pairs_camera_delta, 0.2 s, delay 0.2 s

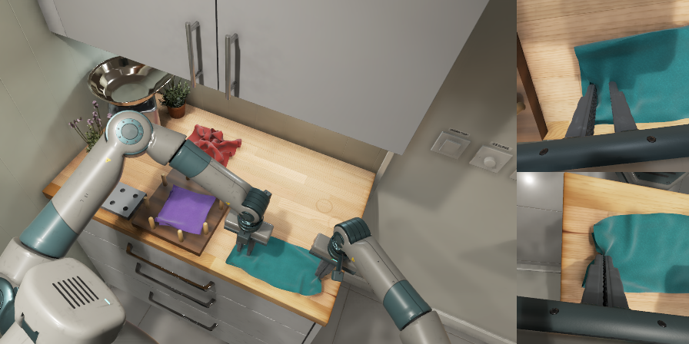R 183 294 1128, -16 56 81, -90 -43 12, 2. L -41 235 1175, -11 59 80, 92 36 -14, 21. Base. Camera 1092, 6 -61 -79

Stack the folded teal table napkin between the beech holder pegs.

R: position x=+0 y=+0 z=+0 grip=+2 | L: position x=-7 y=-4 z=+0 rotation rx=-2.4 ry=+5.2 rz=-4.1 grip=+13 | base forward=+0 left=+0 turn_left=+0.0
